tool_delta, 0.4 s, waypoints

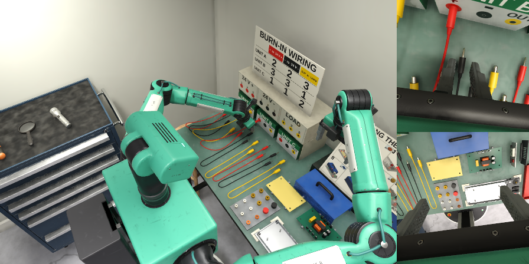R 394 788 600, 0 100 0, 50 0 -87, 110. L 193 1148 1033, 34 91 22, 54 0 -84, 23. Base. Camera 2004, -5 75 66, 100 7 0

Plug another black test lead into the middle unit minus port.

R501500500500500500500 L485500512499500503500 B500500500
